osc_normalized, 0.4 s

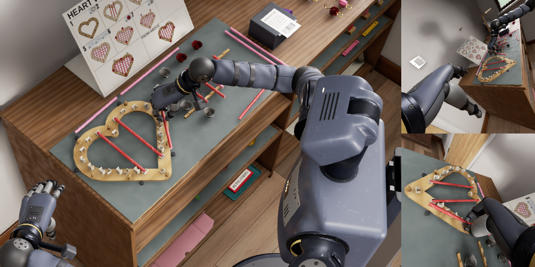R 474 -373 62, 0 0 -100, 96 28 0, 0, tips 15 38 124, 16 56 126, 7 45 63, -10 43 56, -22 41 51. L 660 70 247, -2 -40 -91, -5 91 -40, 96, tips 15 12 123, 21 -106 124, 4 -106 125, -13 -107 122, -28 -104 102. Camera 296 711 1621, 3 -56 -83, -99 -14 5

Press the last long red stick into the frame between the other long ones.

[0.176, 0.274, 0.001, 0.005, 0.003, 0.452, 1.00, 0.000, 0.000, 0.000, 0.000, 0.000, 0.000, 0.000, 0.000, 0.000, 0.000, 0.000, 0.000, 0.000, 0.000, 0.000, 0.000, 0.000, 0.000, 0.000, 0.000, 0.000, -1.00, 0.000, 0.000, 0.000, 0.000, 0.000, 0.000, 0.000, 0.000, 0.000, 0.000, 0.000, 0.000, 0.000, 0.000, 0.000]
